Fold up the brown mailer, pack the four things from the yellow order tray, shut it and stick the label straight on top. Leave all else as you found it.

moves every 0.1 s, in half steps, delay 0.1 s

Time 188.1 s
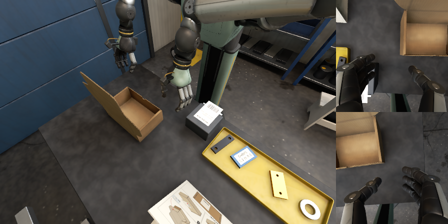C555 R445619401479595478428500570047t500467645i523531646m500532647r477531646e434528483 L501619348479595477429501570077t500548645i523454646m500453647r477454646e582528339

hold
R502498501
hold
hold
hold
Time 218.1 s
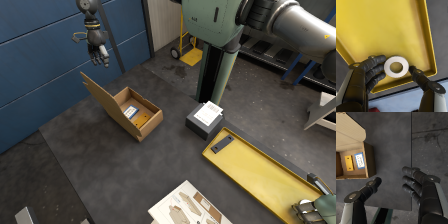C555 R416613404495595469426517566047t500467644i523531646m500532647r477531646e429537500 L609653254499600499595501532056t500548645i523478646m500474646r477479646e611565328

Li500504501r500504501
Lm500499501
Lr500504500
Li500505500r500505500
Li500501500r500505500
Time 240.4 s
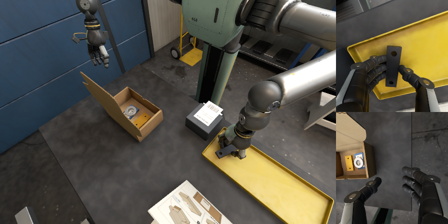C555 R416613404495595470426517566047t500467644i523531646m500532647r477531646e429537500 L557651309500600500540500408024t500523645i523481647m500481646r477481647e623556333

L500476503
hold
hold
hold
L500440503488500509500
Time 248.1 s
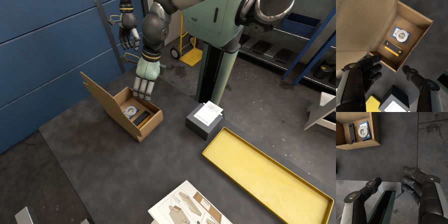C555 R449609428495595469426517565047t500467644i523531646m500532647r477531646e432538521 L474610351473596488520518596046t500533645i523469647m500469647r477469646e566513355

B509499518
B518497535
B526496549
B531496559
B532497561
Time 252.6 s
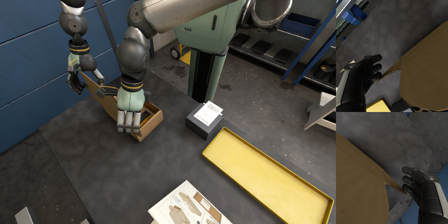C555 R415609358482595473402480493047t500467644i523531646m500532647r477531646e412533448 L464610317475595479493520598046t500533645i523469647m500469647r477469646e554520351

R512492504496552492500e519476482 L507494508509450504500
R511492508494554488500e512480494 L512494511513446510500
R513492512492544484500e500498507 L515492514515454514500
R519490515488544483500r500498500 L513492520516456515500
R524490511483546482500 L511490526517456518500r500502500
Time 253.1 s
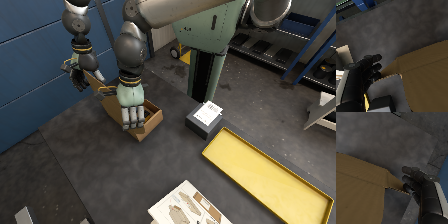C555 R418608358482595475405490531047t500466645i523531646m500532647r477533647e414529446 L464609320477595479456510589047t500533645i523469647m500469647r477467647e554522350

R530488507482546481500r500498500 L505488529514456521500r500504500
R533488503481542483500t500504500i500498500m500498500r500496499 L501490531513458522500
R536488495478538486500t500507499i500497500m500496500r500493499 L494492531512462524500r500507499
R536490489478534489500t500507499i500496500 L487492530509468524500r500509499
R535494484485522494500t500498500i500502500m500501500r500493499 L480494530504478518500r500510498
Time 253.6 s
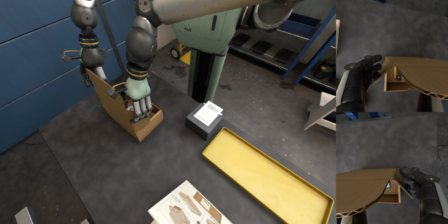C555 R425606359485593465425512565043t500469644i523530646m500530647r477538647e411533452 L464607327467592480425487565047t500533645i523469647m500469647r477463647e562524343

R530496480493508500500m500502500r500493499 L478496526500492507500r500510498
R526498482497500500500t500495501m500501500r500494499 L479498521499500502500r500509498
R521500486500494500500i500499500r500494500 L485498514499504502500r500508499
R516500489i500495500m500496499 L490498510500506500500r500506499
Ri500491500m500494499r500495500 Li500507499
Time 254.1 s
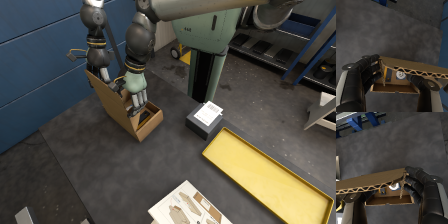C555 R431605355483590460432519571051t500468645i523539647m500537647r477532647e412532449 L459606333463590478420481557050t500533645i523463647m500466647r477470646e560525344

R511500496498498499500i500488499m500492499r500496499 Li500510499m500505499r500503499
Ri500486499m500491499r500497499 Li500511499r500502500
Ri500484499m500490499r500498499 Li500512499m500506499r500501500
Ri500482498m500490499 Li500514498
R508498496t500501500i500492499m500495499 L498498506t500502500i500513498m500504499r500498500
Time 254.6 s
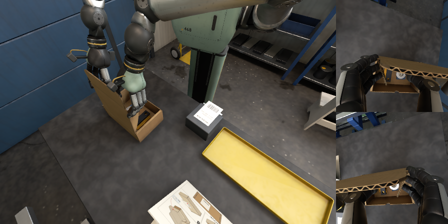C555 R431605355483590460432519571051t500467645i523540647m500536647r477529646e412532449 L459606333463590478421481558050t500533645i523462647m500466647r477472646e559525344

R494478508504492501500t500504500i500498499m500499499r500500501e503490510 L512482491501508498500t500505500i500510499m500501499r500493500
R472450524510484503500t500505500i500500499r500501501e508474526 L529460472500514493500t500509500i500505499m500496499r500488500
R470424533514480505500t500505500i500502500m500501500e520454533 L539448455508512493500t500510500i500499500m500491500r500485500
R483410532514482505500t500505500e532444524 L540450450520508497500i500491500
R500412520509498502500t500501499i500499500m500499500r500498499e539442512 L542460441534498508500i500490500r500495500
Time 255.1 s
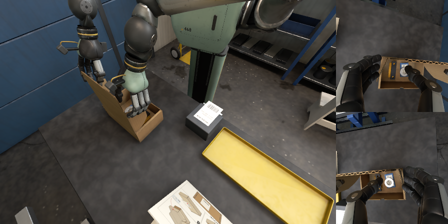C555 R426596359485592464425513565046t500471645i523539646m500534646r477530647e414527454 L463599327465592483424483562060t500540645i523468646m500463646r477461646e564522344

R512428504501522496500t500509498i500493500m500494500r500494499e534454498 L540474435545484519500r500500501
R521448486494550488500t500502500i500498500m500498500r500497500e536458479 L542484429556474525500i500496500r500502500
R524470468492572481500i500496500m500496500r500496500e539462462 L542486431558472526500m500499500
R523482460490586477500t500499501i500495500m500495500r500497500e537472445 L531490453540480520500r500501500
R525486457487590478500i500491500e542472441 L513496482517492508500
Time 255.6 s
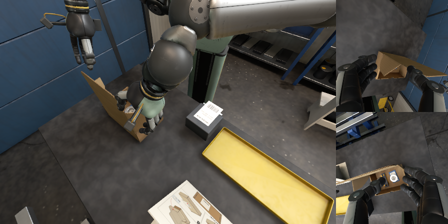C555 R429579358483593469450519584038t500476644i523536647m500532646r477526646e424514453 L473592310450585516423447535069t500544645i523458646m500458646r477457646e580533333

R524488458487594478500i500489500m500495500e543476437
R521490459488594476500i500495500m500495500e546480437 L500498507
R523490457487592475500i500495500e546488439
R525490454487592478500t500509497i500496499m500497499r500495499e548490441
R517494468492566484500t500499500i500498500m500499500r500500501e538490456
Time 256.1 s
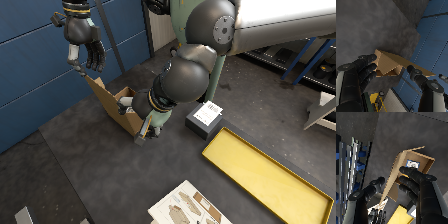C555 R435576346480595475536531588031t500475645i523526647m500524646r477523646e436508437 L475591308446582520423443528069t500544645i523458646m500457646r477457647e583536331

R508496489495526494500t500498500i500499500e518494483
Rt500496501r500502500
hold
hold
hold
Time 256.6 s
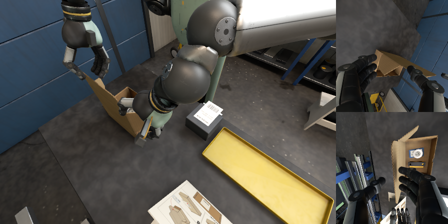C555 R437575341480595477563531571030t500476644i523523646m500523646r477523646e441506433 L475591308446582520423443529069t500544645i523458646m500457646r477457647e583536331

L502500501
R498500503 L498500503
hold
hold
hold
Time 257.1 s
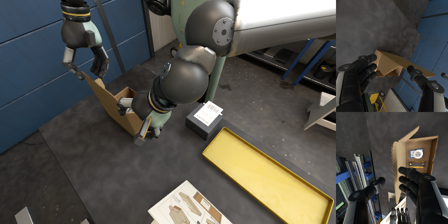C555 R437576341480595477563531572030t500475645i523523646m500523646r477523646e440506433 L474591308446582520423443529069t500544645i523458646m500457646r477457647e582536331

R503498502
R503504502t500502500i500498500m500498500r500498500 L503498502
R500524503t500504500i500495500m500496500r500496500
R498542503m500496500
R498544503t500504500i500495500m500496500r500496500
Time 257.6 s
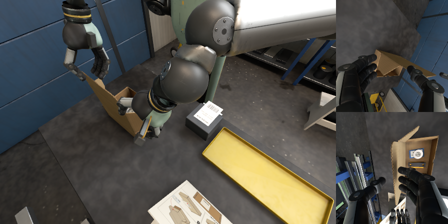C555 R437578342480595477562531572027t500477645i523521646m500522646r477522646e439507433 L475591308446582520423443528069t500544645i523458646m500457646r477457647e582536331

R500534503t500504500i500495500m500496500r500496500
R503518502t500504500i500495500m500496500r500496500
Rt500504500i500495500m500496500r500496500
Rt500504500i500495500m500496500r500496500
Rt500504500i500495500m500496500r500496500
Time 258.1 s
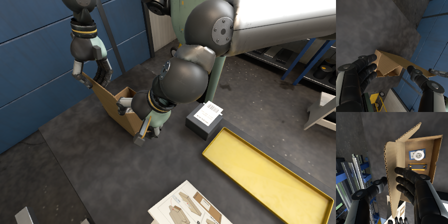C555 R436586342480595477563531572015t500482645i523514647m500516646r477516646e436510432 L474591308446582520423443529069t500544645i523458646m500457646r477457647e582536331

Rt500504500i500495500m500496500r500496500
Rt500504500i500495500m500495500r500496500
R500498503t500504500i500495500m500495500r500496500
Rt500504500i500495500m500495500r500496500
Rt500499500i500500499m500495500r500496500
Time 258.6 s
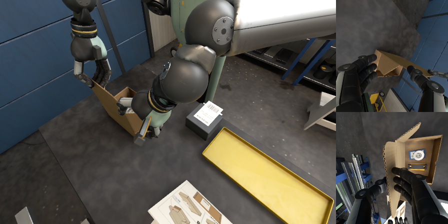C555 R436586342480595477563531572004t500487645i523508647m500509646r477510646e436510432 L474591308446582520423443529069t500544645i523458646m500457646r477457647e582536331

R504500505498500503500i500500499r500496500
R509500512489500512500t500503499i500496499m500499500r500499500
R516502522479500517500t500516493i500491497m500495497r500496497
R521504526474500521500t500526487i500486494m500490495r500491495
R521508526476500522500t500529483i500484492m500487493r500488494
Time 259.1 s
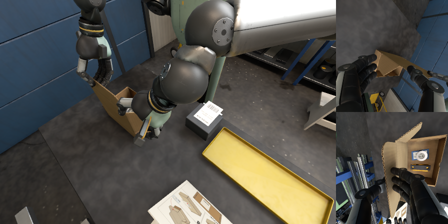C555 R438586344473591469560541569001t500487645i523506647m500506647r477507646e435509436 L474591308446582520423443528069t500544645i523458646m500457646r477457647e582536331

R522514527476500522500t500527484
R521520526477500520500e507492508
R517528523477498520500e512492494
R515538519477498520500e515496476
R511546516479500517500e520502460
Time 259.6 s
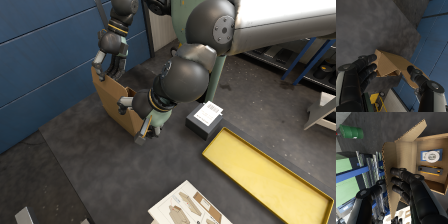C555 R443588350455574449549567556000t500489644i523505646m500505645r477505645e436506440 L475591308446582520423443529069t500544645i523458646m500457646r477457647e582536331

R506552509485500514500e523506450
R500550503488500513500m500487494r500488494
R499546502489500512500t500524487i500484492m500486493
R499544502491500508500
R497540498494500505500t500522488i500482491m500484492r500485493
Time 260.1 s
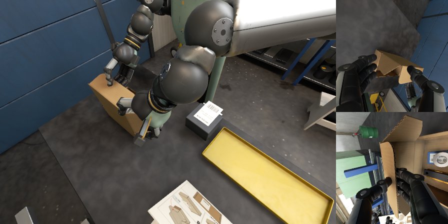C555 R445599352446558438538582543000t500492642i523506647m500506646r477507646e442507428 L474592308446582520423443528069t500544645i523458646m500457646r477457647e582536331

R495538496496500505500
R497536498i500480490m500482491r500483491
R496532499504500498500t500523487i500482491m500484492r500486492
hold
R499524502
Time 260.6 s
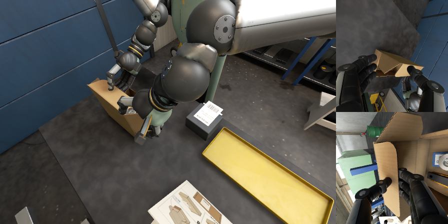C555 R444603351443549434533587537000t500491642i523506648m500507647r477507647e446510419 L475591308446582520423443529069t500544645i523458646m500457646r477457647e582536331

hold
R504518505510500493500t500523489i500485492m500487493r500488493 L491510506
R509502512516500489500t500507497i500500497m500501497r500502498 L468544516
R512482517519500485500t500480503i500522500m500522500r500523500 L455566523
R511464516526500479500t500469504i500528499m500528500r500529500e458480581 L468546519
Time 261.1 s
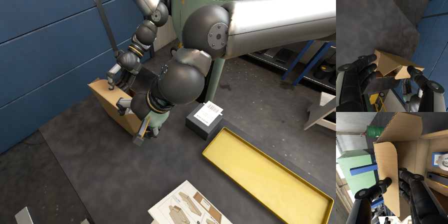C555 R445603352444551435534586539000t500491641i523508648m500508647r477508647e446509421 L472595309446582520423443529069t500544645i523458646m500457646r477457647e580538330

R508448519530498477500t500466505i500532500m500525501r500526501e453482595
R515430536531490476500t500467500i500521499m500520499r500519500e443492615 L504494505499500502500
R506432548530478477500t500484499i500511499e437510626 L505494506
R469450541521458486500t500495499e416544637
R434474530513442492500t500502500e400584635
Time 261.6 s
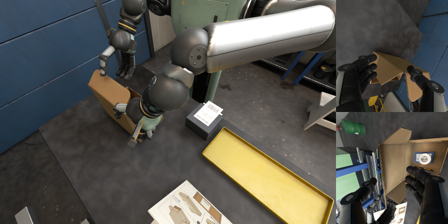C555 R448589359461576447544566561069t500453645i523542647m500540647r477541647e433506449 L468601312446582520423442529069t500544645i523458646m500457646r477457647e578541329

R417488523508436496500e402616619
R413492519504434498500e416634594
R414492517503434500500e435630566
R415490519503434500500e463594539
R414492517502432501500
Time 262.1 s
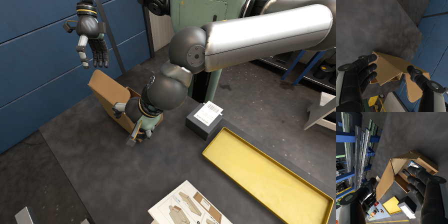C555 R427585366497581441503559581070t500455645i523543646m500543646r477543647e410536479 L467601312446582520423443529069t500544645i523458646m500457646r477457647e578541329

R420506507502434501500
R438532493502448501500e491504458
R465560473502466501500e490508450
R490586460502484501500e488520450
R504568468499496502500e488526466
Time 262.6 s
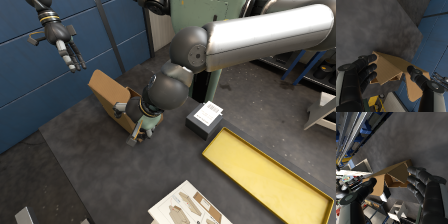C555 R408592365527582449463558573070t500455645i523543646m500543646r477543647e407544475 L467601312446582520423443529069t500544645i523458646m500457646r477457647e578541329

R505528486499500502500
R504500501
hold
hold
hold
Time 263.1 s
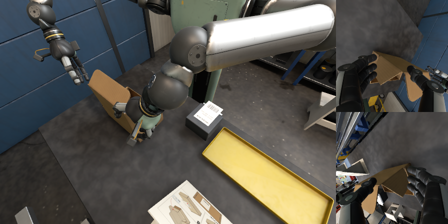C555 R408601361528582450461557572070t500455645i523543646m500543646r477543647e405547472 L468601312446582520423443529069t500544645i523458646m500457646r477457647e578541329

R504498498
L503500500
R504496501 L504498501
L504498501
hold
hold
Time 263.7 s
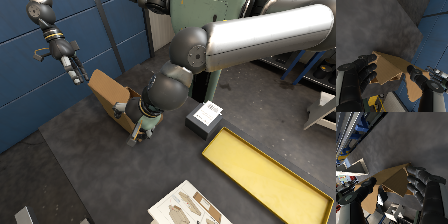C555 R408601361527582450461557572070t500455645i523543646m500543646r477543647e405547472 L468601311446582520423443529069t500544645i523458646m500457646r477457647e578541329

R521520486500502500500 L489520517500498500500
R539540475 L476540532500496500500
R547540478500496500500 L475540539500502500500
R542528487499492502500 L484528538500508500500
R538514496499504502500 L492516537499498502500
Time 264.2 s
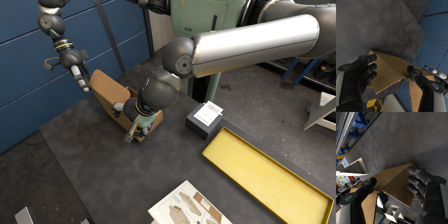C555 R415607357528582450461557572070t500455645i523543646m500543646r477543647e404548468 L463608317446582520423443528069t500544645i523458646m500457646r477457647e575544329

R535504504500516500500 L499504534499486502500
R536500505500514500500r500499500 L502500534500486500500
R538504503500504500500 L500504533500496500500
R535512507498488499500 L502512534500512500500
R536518512498476499500 L508518536502524501500
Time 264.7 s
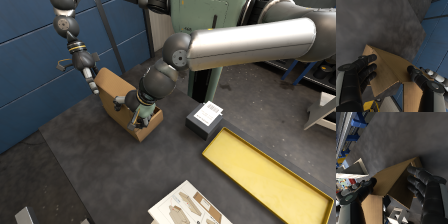C555 R424610356524582448465557574070t500455645i523543646m500543646r477544647e404550469 L462611326445582517422443525069t500544645i523458646m500457646r477456647e577546328

R532520517500474500500r500498499 L515520534502526501500r500502500
R529518515503478502500r500498499 L514520528500520497500
R526524509517490511500r500498500 L509526524492510481500
R522528507530500520500r500497500e516450427 L505530524484500468500
R517528508524504518500 L504528518485498474500
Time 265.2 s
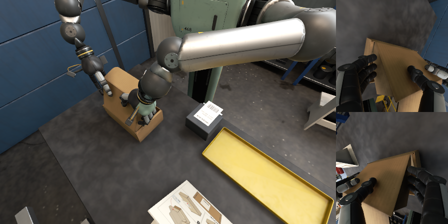C555 R432617360529587461449549571070t500455645i523543646m500543646r477544646e404549465 L464618334456587523423451540070t500545645i523458646m500457646r477456647e573546329

R514524508513502510500 L509526514491498486500r500503499
R513522510 L512524511
R511520508 L510522510500500497500t500499501r500503500
R508520509 L510522507
R507518508r500497501 L510522507500500500500t500498500
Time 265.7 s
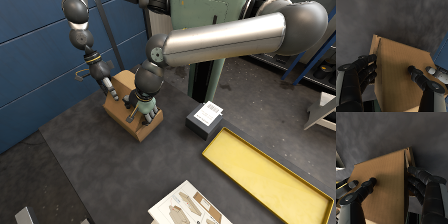C555 R434624362523592468447539575070t500455645i523543646m500543646r477543646e406545458 L465624337465592518418461542071t500546645i523458646m500457646r477457646e566544331

R504510505 Lt500497500
R503502502
Lt500496500
Rt500501500
R502496501503500502500
R495482506519500515500 Lt500495500
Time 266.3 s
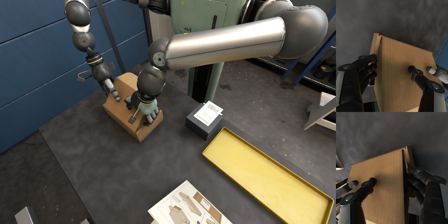C555 R435626363523592468447539575070t500455645i523543646m500543646r477543647e405546458 L466627338465592518418460542071t500546645i523458646m500457646r477457646e567546331

R490466510540500530500
R497452508552502537500
R508444506559506542500r500501499
R524446508558520536500e621420354
R540454510549540528500r500502500e637430376
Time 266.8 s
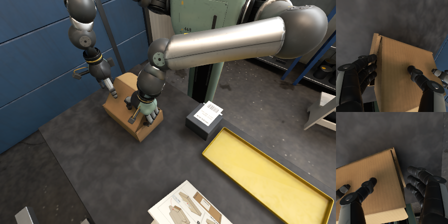C555 R433618365498600504444496583070t500456645i523543646m500543646r477541647e419529433 L466627338465592518418460542070t500545645i523458646m500457646r477457647e567546331

R550466510534564518500e623444410 Lt500495500
R558482506516586509500e577464458 L503500502
R557496501499596502500e508492499
R555504497489598502500e452522526
R549508492485594504500e432538534
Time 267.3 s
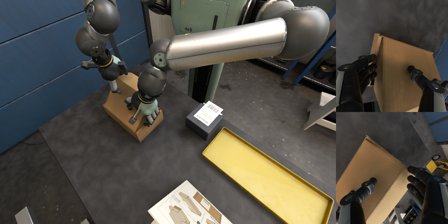C555 R447611367501595531507469595070t500456645i523543646m500543646r477543647e441516417 L467627338465592518418460542070t500545645i523458646m500457646r477457647e567545331

R541512489485588506500e437540530 Lt500495500
R530514490483562509500e454530528
R517516498476526515500e471514528
R507518500474508518500
R500518497477502517500
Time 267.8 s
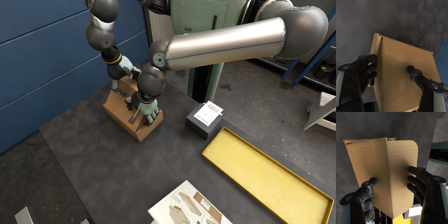C555 R456615364508599510564487576070t500456645i523543646m500543646r477543647e427524426 L466627338465592518418460542069t500544645i523458646m500457646r477457647e567546331

R493520492485500514500
R488522486492498507500
R488524483 Lt500498500
R486524485504500498500
R488524486505500496500i500498501m500498501r500498500 L512482491
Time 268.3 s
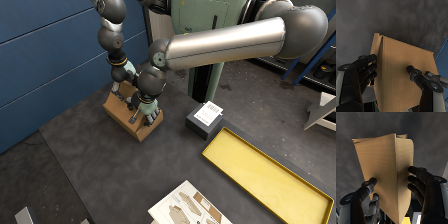C555 R453620361499600498565502576071t500456645i523544646m500544646r477544647e425526427 L466627338465592518418461542068t500543645i523458646m500457646r477457647e566546331

R491524488 L531458476t500499500e527474501
R496522495496500502500e493522490 L543442467t500502500e540466500
R502518501492500507500i500497500m500497500r500496499 L547440465t500503500r500499500e542468501
R505518506491500508500t500503500i500498500m500498500r500498500 L544442465e538472503
R507518510488500509500t500506500i500497500m500497500r500497500 L544440465r500498500e535472507
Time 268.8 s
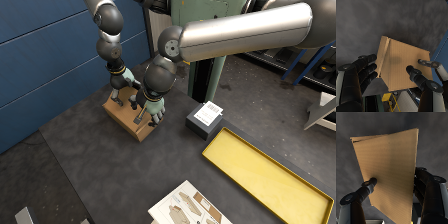C555 R452626359499600499565502576071t500456645i523545647m500545647r477545647e424530424 L474616331465592518418461542068t500543645i523458646m500457646r477459646e575539331

R509518512488500509500 L543440463e534472508
R512516514490500510500 L542442464e528472509
R510514513492500507500i500498500m500498500 L534456475e520480507
Rt500506500r500498500 L516480492500500500500e505492504
Rt500508500
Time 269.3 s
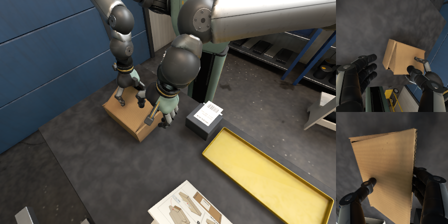C555 R453629360490599489564515575072t500454645i523544647m500544647r477544647e423530425 L484602322465592518418460542069t500544645i523458646m500457646r477457646e584532333

hold
hold
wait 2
L502498504
hold
hold
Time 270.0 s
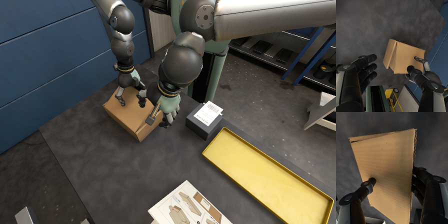C555 R453630361489599488564516575073t500454645i523545647m500545647r477545647e422530426 L485601322465592518418460542069t500544645i523458646m500457646r477457646e584531333

R505502506
R515504519500500500500
R527504533
R533500540510500493500
R531498539521500483500
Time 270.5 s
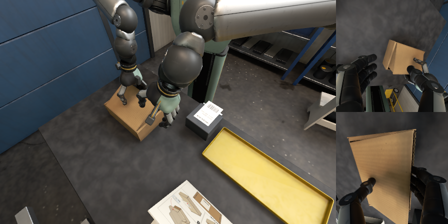C555 R456630363489598486564518574074t500453645i523545647m500545647r477545647e422530426 L485601322465592518418460542069t500544645i523458646m500457646r477457646e585531333

R531502536522500481500
R527510533517500488500i500496500m500497500r500497500
R522518527510498493500t500512500m500496500
R517524523r500496500
R512528517t500515500i500494500m500495500r500496500
